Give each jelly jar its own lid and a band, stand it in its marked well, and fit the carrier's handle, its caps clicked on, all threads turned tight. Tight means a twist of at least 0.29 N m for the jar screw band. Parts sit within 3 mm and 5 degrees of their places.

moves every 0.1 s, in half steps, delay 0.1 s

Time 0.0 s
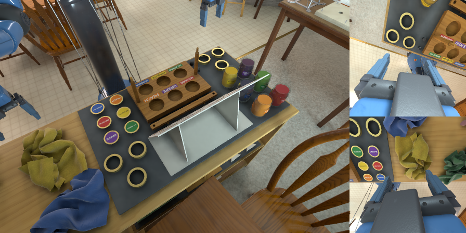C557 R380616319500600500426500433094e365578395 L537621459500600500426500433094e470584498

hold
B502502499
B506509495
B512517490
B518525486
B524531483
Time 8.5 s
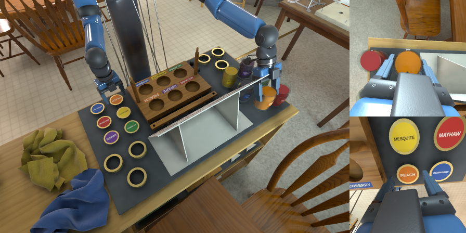C557 R422671390500600500421500439078e397609466 L588648371521586454409500459069e528589462

L466418547500504498500
L448434555500504498500
L432454554498506500500
L418472549
L407486540500504500500
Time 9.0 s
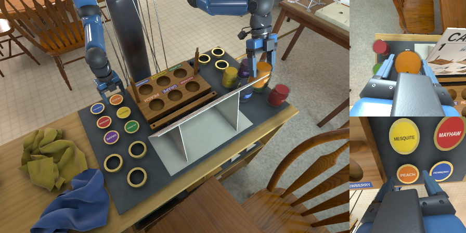C557 R422671390500600500421500439078e397609466 L576628384519586452407500463069e519599474

L400498527500506500500
L397506515500506500500
L396514507500506502500
L398518501500506502500
L399520495500506500500
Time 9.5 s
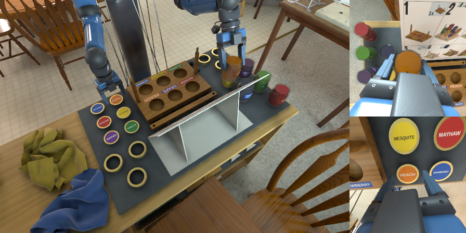C557 R422671390500600500421500439078e397609466 L549629391517586452406500467069e505607486

L401520490498506500500
L401524488498506500500
L402526486500506500500
L402526484500506500500
L404526482500506502500
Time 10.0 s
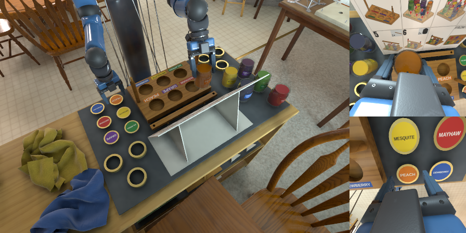C557 R422671390500600500421500439078e397609466 L522636388515586451404501472069e497609492

L404528480500506502500
L406526478
L406528478500504500500
L406528478500506500500
L408528476
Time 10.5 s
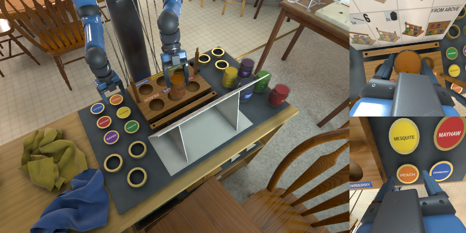C557 R422671390500600500421500439078e397609466 L495645382513586450403500476069e492609490

L414526477
L430520482498502500500
L453512488
L475504494500502502500
L492500499
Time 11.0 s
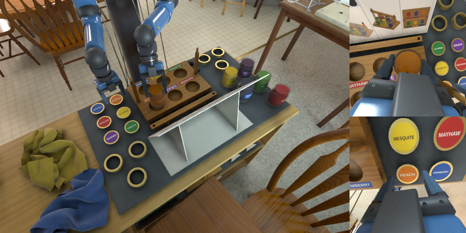C557 R422671390500600500421500439078e397609466 L475652377512586450402501478069e487607484

hold
hold
hold
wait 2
L498496502
hold
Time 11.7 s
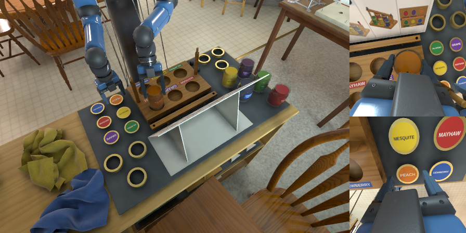C557 R422671390500600500421500439078e397609466 L473652376511586450402500479069e487606483

hold
hold
R500506500502498500500 L500508502
R500514500 L500522502
R500516500 L500526502
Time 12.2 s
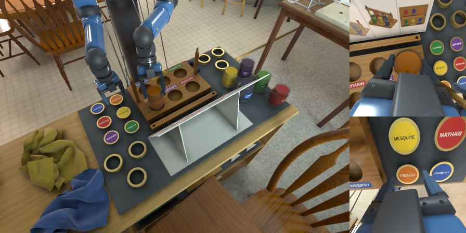C557 R422672390500600500422500438078e398610466 L473654376511586450402500479069e487607483

R500514500 L500522502
R500510500 L498516502
R500508502 L498510502
L500504500
hold
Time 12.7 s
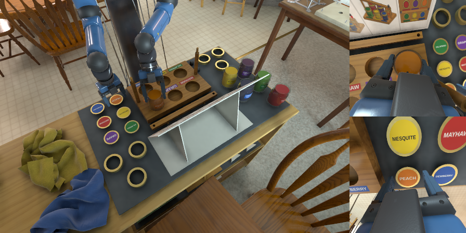C557 R422675390500600501422500438078e398610465 L473659377511586450402500479069e487607483

hold
R500500500500500500483 L500500500500500500515
hold
hold
hold
hold
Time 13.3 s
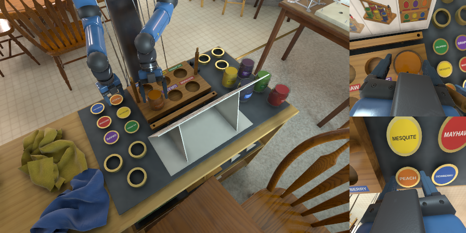C557 R422675390500600501422500438064e398610465 L473660376511586450402500479084e487606483

hold
R500498500500500500496 L500498502
R500488500 L499486506
R500476498 L497474508
R505466488 L497460512
R514458473 L499450516
R526448456500498500500 L512452517
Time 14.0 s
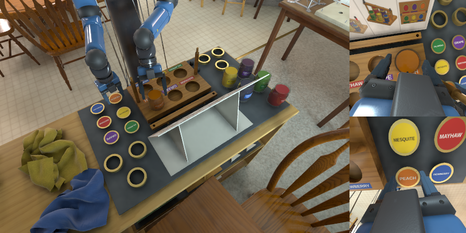C557 R422672389500600501422500438064e398610464 L472656378511586450402500479084e487607485

R535440443498498500500 L528460518504502500500
R543438438498498500500 L553466528508502499500
R551440439500496498500 L575468536508504499500
R560446449500496498500 L588472541510504499500
R569450460 L592478542512504499500
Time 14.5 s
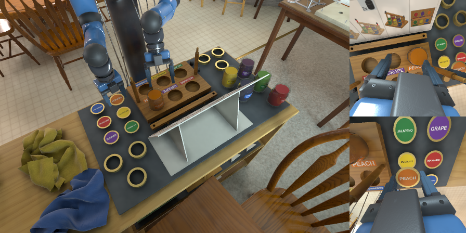C557 R433655373501600499423500436064e404610447 L483643385510588453402501481084e490608490

R579462479500498500500 L594484542514506501500
R586476499500496500500 L594490544516506501500
R590492516500496500500 L594496542516506501500
R589502531502498500500 L596504542516506501500
R582508539502498500500 L596508542516506499500
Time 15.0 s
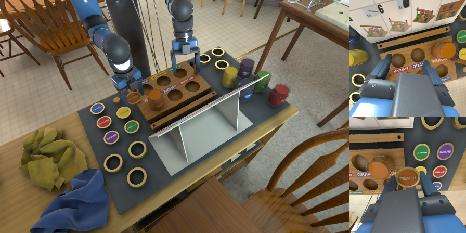C557 R453646369500600499425499434064e413608435 L507639396507593464401502486084e496609493

R572512538 L594512542516506499500
R549512530 L594516542516506501500
R530506520500498498500 L594518542518506500500
R513502509 L592518542518506500500
L592518542516506501500
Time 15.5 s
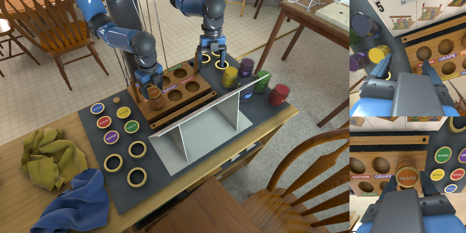C557 R472649378500600500426500433064e419607435 L536643408504598479400503494084e502608490

L594516542514506501500
L594516542514506501500
L594516542514506501500
L594514542512506501500
L590512538510504501500
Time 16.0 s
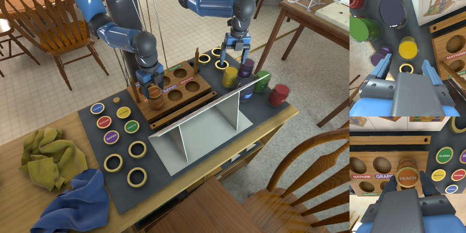C557 R472649378500600500426500433064e419607435 L563648420501600493400501501084e513605485

L581510535508502501500
L561506527506502499500
L536502517
L515500507
L504498502
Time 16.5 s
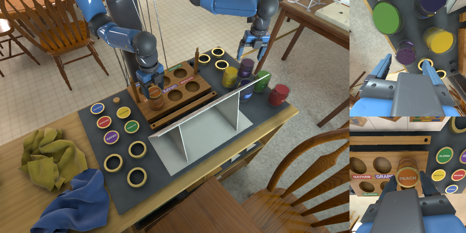C557 R473649378500600500426500433064e419607435 L582650428500600500400500504084e523601482

hold
hold
hold
hold
L500500498
hold
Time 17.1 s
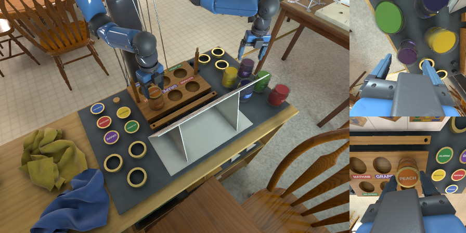C557 R472649378500600500426500433064e419607435 L582650429500600500400500504084e523601482

hold
hold
R500502500 L500516500
R500504500 L500530500
R500506500 L500536502
R500506500 L500534502
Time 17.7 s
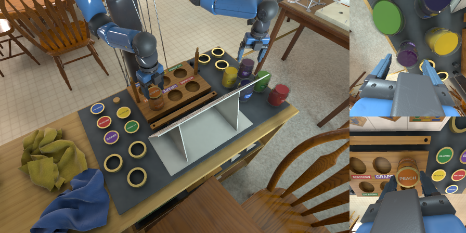C557 R472649378500600500426500433064e419607435 L582654428500600500400500504084e523601482

R500504502 L500532500
R500502502 L500528500500502500500
R500502500 L500520500
R500502500 L500512500
hold
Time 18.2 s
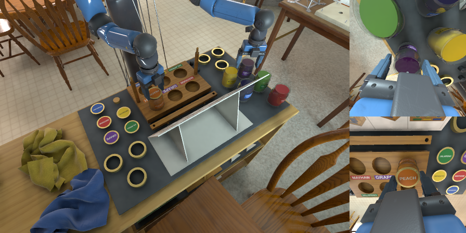C557 R473651378500600500426500433064e418607435 L583662428500600500400500505084e523601482

hold
R500500500502500500514 L498500500500500500460
L498500500500500500460
L500500500500500500460
hold
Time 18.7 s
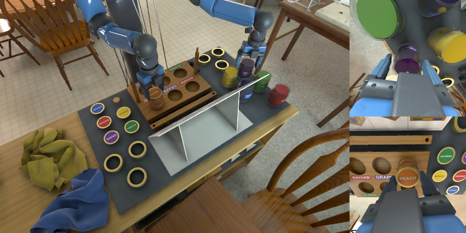C557 R473651378500600501426501433069e419607435 L582663428500600500400500505084e523601482

hold
L500498502500500500460
R498498500 L498496502500500500490
R496488500 L498486502500500500490
R492478497 L496472500500500500490
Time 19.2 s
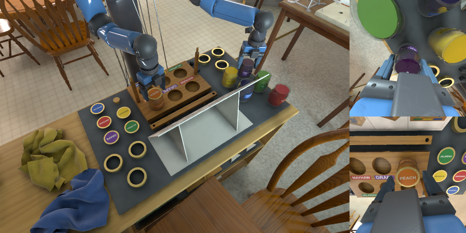C557 R473651378500600501426501433078e419607435 L582663428500600500400500505069e523601482

R476476480 L481468508
R459480463498500500500 L459472518
R439490449 L432476524
R426500438 L410478530
R422518436 L400482531
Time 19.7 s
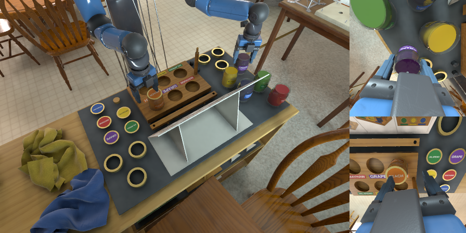C557 R464646370500600500426500433078e417607432 L574656432500600500400500505069e516605487

R424534438498500500500 L398484529
R431544440 L396486527
R433550442 L396486523
R435554443 L395486517
R435556445 L393486511
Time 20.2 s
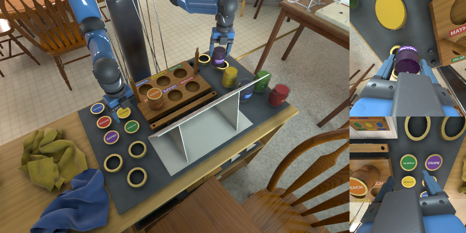C557 R443656353501600500426500433078e413606427 L545652440500600500400500505069e498610503

R437556449500500502500 L392488505
R442550453 L393490495
R457536466 L396490481
R474522480 L399492467
R489510491 L409496448
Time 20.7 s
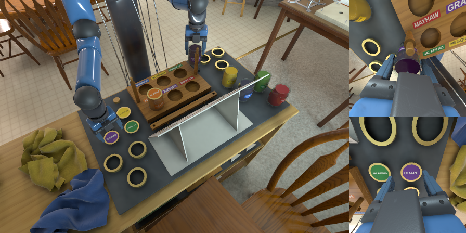C557 R427669340500600501426500433078e410603418 L516649440501600500400501505069e492611514

R498502498500500500500 L424498428
L440500411
L455502399500502500500
L469504394
L481506393
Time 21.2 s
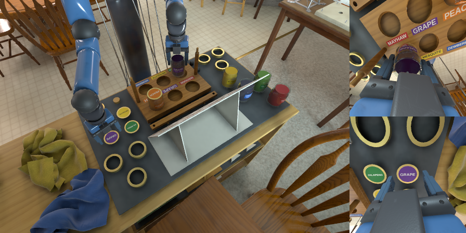C557 R426671339500600500426500433078e410603416 L497650423500600500400500505069e494610497

L491506394
L498504402
L500502428
L502498454
L502496478
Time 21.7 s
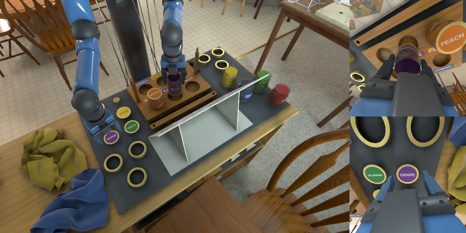C557 R426671339500600500426500433078e410603417 L494653394500600501400500505069e493603473

hold
L500496500
hold
R500500500 L500498498
R500508500 L500508498
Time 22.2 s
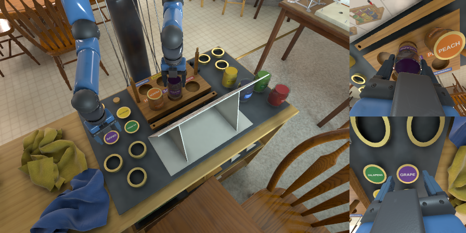C557 R426671339500600500426500433078e410603417 L494653391500600500400500505069e493602471

R500514500 L498520500
R500514500 L498524502
R500514502 L500522502
R500510502 L500516502
R500506500 L500508500
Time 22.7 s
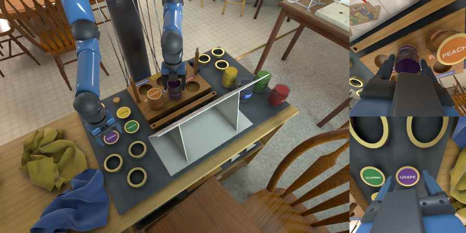C557 R426674339500600501426500433078e410603416 L494658391500600500400500505069e493602471

R500504500 L500502500
hold
hold
R500498500500502500483 L498500500500500500515
hold
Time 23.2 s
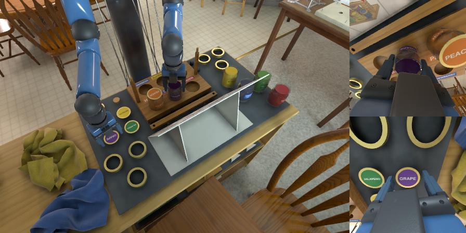C557 R426675339500600500426500433078e410603416 L494660391500600500400500506069e493602471

hold
hold
hold
hold
R500498502 L502498502
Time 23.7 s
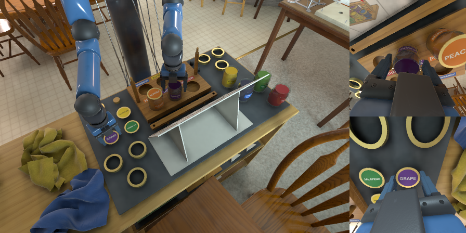C557 R426675339500600501425500433064e410603416 L494660391500600500400500506084e493602471

R500486502500500500496 L502486502
R504474504 L500470500
R519466512 L498458500
R538458523 L502450502
R557448533 L518454504498496498500
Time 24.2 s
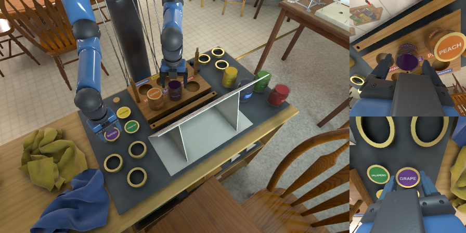C557 R429669341500600500425500433064e410603417 L494653391500600500400500506084e493602471

R572442542 L537464507498494498500
R576444548 L563468511496490496500
R577444550 L587468513491484493500
R577448554 L602472513491480491500
R577452556 L606476513489478489500
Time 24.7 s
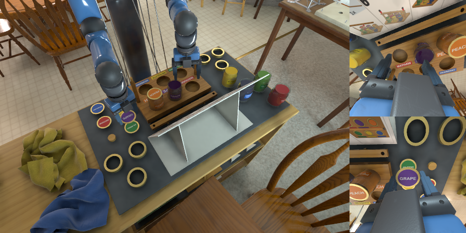C557 R449653353500600500425500433064e415605424 L510643393504600495400504495084e497603473

R577458560 L607482511487476487500
R578466564 L607490507485474489500
R578478568 L609498505483474489500
R578488570 L609504503483474487500
R578500572 L608510499481472490500
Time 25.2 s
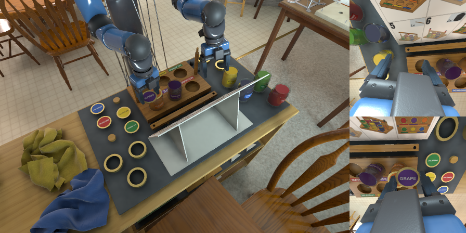C557 R469645368500600500425500433064e421606429 L537639395515598485404511473084e504604477

R578508572 L608514495479472490500
R574516570500498498500 L608516493479472490500
R566518563 L607516489479474492500
R548516546 L605516485479476492500
R528512528 L605514485477476492500
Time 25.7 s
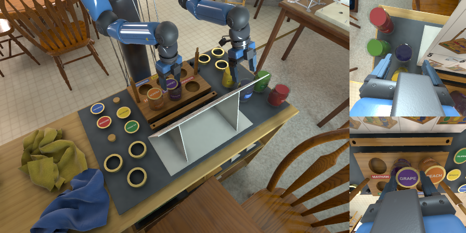C557 R491648389500600500426500433064e427605434 L571644393530591472417510445084e512603478

R513506513 L607514483479478494500
L605512481482482496500
L601510481482484496500
L591508482486486497500
L567506486490492497500
